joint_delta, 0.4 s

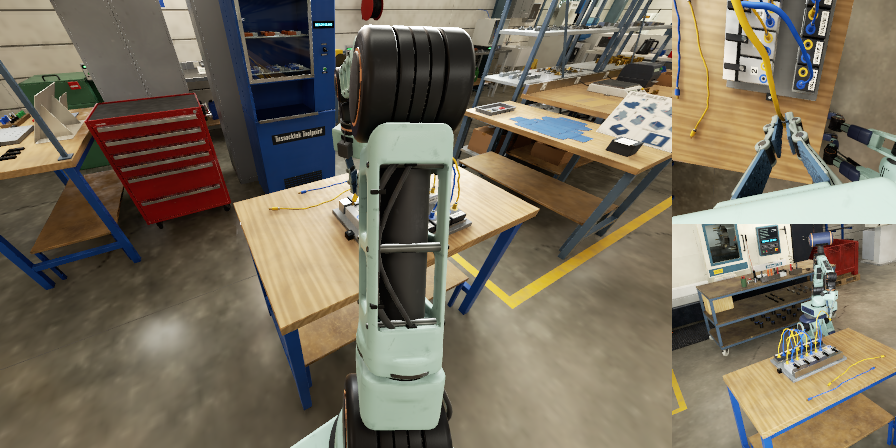R joints 29 24 4 82 -8 67 45, 518 -272 263, 7 -15 -99, -93 -38 0, 9. Torso joints 363. Base. Head -29 40. Camera -6 94 659, 67 -38 -64, -49 -87 0

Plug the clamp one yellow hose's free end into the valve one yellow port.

R623435515651522322182491 B500500500 E501500
